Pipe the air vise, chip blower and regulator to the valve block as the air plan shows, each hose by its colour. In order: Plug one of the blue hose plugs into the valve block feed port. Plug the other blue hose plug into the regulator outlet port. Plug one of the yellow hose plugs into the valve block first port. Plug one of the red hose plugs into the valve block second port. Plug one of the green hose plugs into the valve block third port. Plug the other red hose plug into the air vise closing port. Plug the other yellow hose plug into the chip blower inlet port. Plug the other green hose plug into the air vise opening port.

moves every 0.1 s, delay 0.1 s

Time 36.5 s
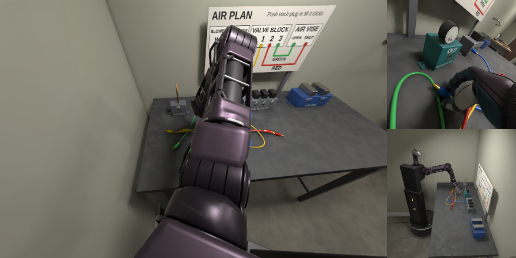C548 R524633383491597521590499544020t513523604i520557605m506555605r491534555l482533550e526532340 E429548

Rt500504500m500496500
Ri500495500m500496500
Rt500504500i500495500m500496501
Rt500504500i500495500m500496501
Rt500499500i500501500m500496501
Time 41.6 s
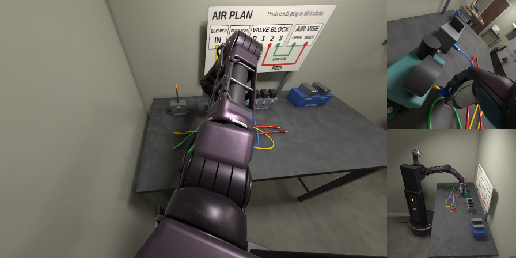C548 R538624391490599499599510495009t511527605i521549606m505549606r492536547l482535543e530535340 E429548

R499499504
R499499503
Rt503517494i498491497
R499499501t504518494i498490497m500491496
Rt504520493i497489496m500490495
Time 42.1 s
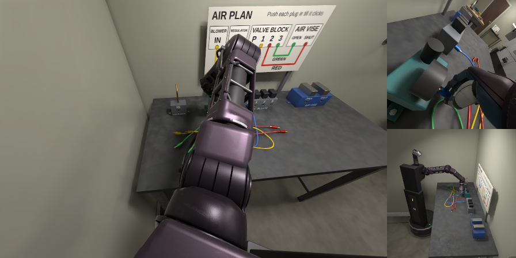C548 R538624393490599499599510495009t510528605i521549606m505549606r492536547l482535543e530536341 E429548

Rt504521492
hold
hold
R499499498
R499499496
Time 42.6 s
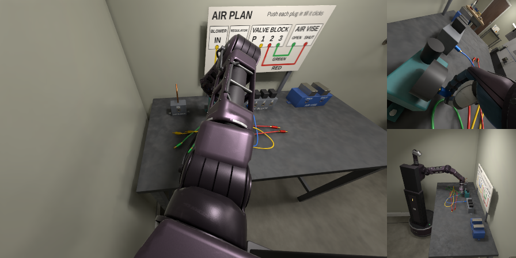C548 R538624393490599499599510495008t510528605i520549606m506549606r492536547l482535543e530536341 E429548

R499500496
R500501497t504515495i499491497m498492496
R500501499
R500500501
R499500502t504516495
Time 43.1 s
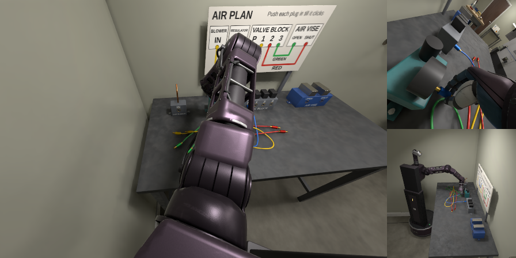C548 R538625392490599500599510495009t510527605i521549606m505549606r492536547l482535543e530536341 E429548

R499500502
hold
hold
R499499499
hold
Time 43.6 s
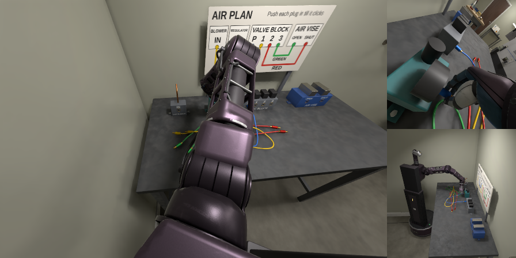C548 R538625393490599500599510495009t510527605i521549606m505549606r492536547l482535543e530537341 E429548

hold
R499499501t504518494m500492496
R498499503m500491496
R497499504
R496498506t504519493i497490496
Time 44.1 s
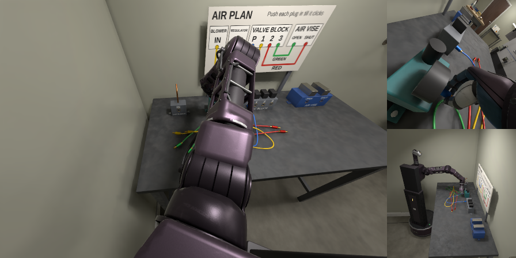C548 R538625394490599499599510495009t510527605i521549606m506548606r492536547l482535543e530538341 E429548

R496497507t504521492i497489496m499490495
R496498507t505523491i497488495m499489494
R497499505t505524491i497487495m499488494
hold
hold
